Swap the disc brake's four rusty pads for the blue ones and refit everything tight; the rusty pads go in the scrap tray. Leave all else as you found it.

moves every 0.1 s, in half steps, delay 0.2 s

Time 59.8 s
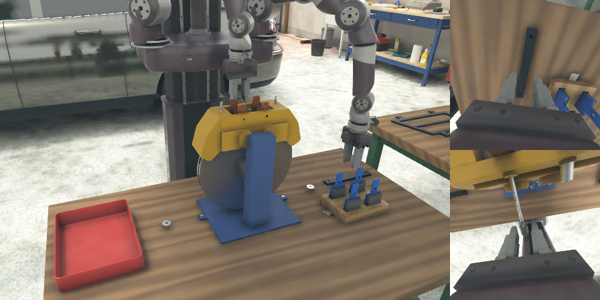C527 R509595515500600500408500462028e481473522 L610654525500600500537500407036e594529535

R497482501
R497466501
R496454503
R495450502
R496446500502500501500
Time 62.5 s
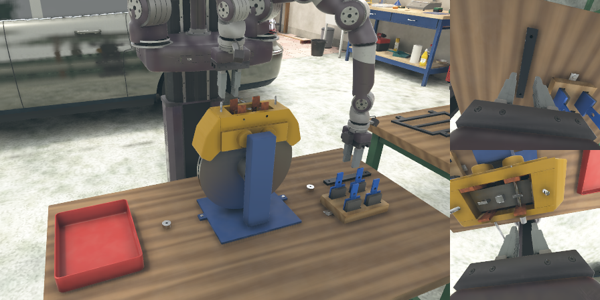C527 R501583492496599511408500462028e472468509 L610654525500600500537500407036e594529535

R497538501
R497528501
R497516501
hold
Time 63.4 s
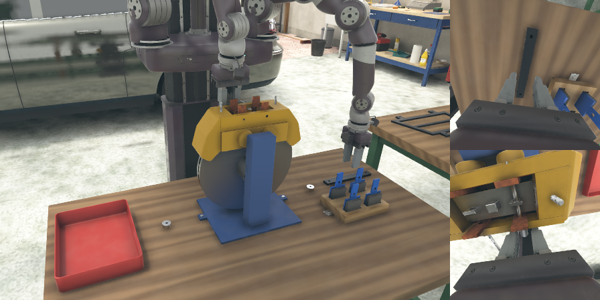C527 R501592491496599511408500462019e476474506 L610654525500600500537500407036e594529535

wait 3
R495498504
R493498512
R488498521
R481498533
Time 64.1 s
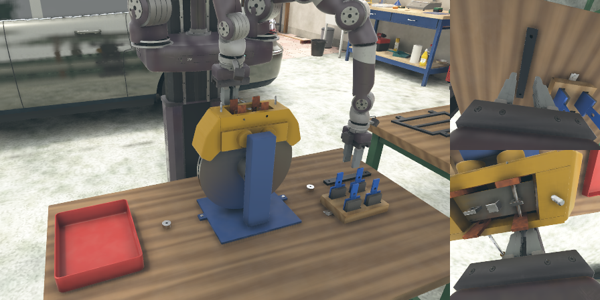C527 R501592492496599511408500462012e476474506 L610654525500600500537500407036e594529535

R477498545
R475498548
R475498548
R475500548
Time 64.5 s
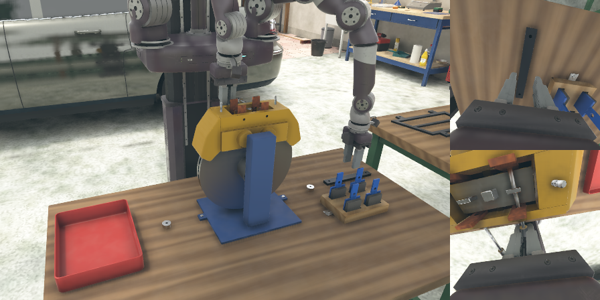C527 R499592497496599510408500462012e475472510 L610654525500600500537500407036e594529535

R476500546
R478500543
R484498532
R488498521
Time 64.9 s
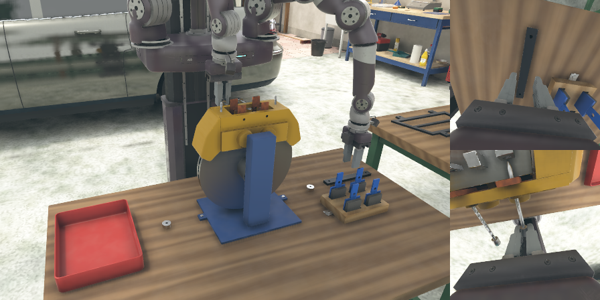C527 R495592506496599510408500462012e474471514 L610654525500600500537500407036e594529535

R493502512498500499500e492500509
R497508505491500495500e498504512
R497510501487500495500e503504511
R497512501487500495500e507504508
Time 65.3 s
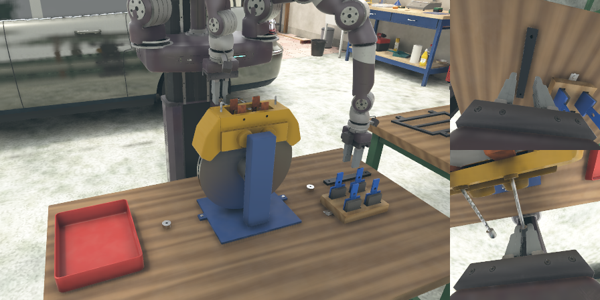C527 R494593509497600507408500462012e473470517 L610654525500600500537500407036e594530535

R499510502490500494500
hold
hold
R498498499
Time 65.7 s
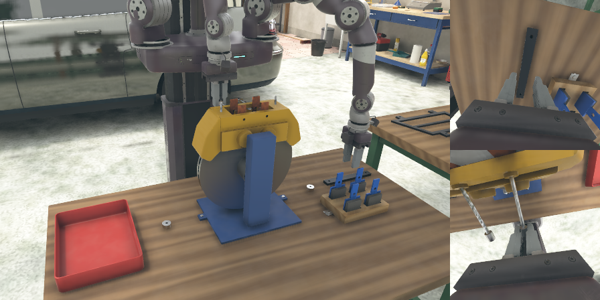C527 R494595509500600500408500462012e474471518 L610654525500600500537500407036e594530535

hold
hold
hold
R497498501500500500510
R498498499500500500509
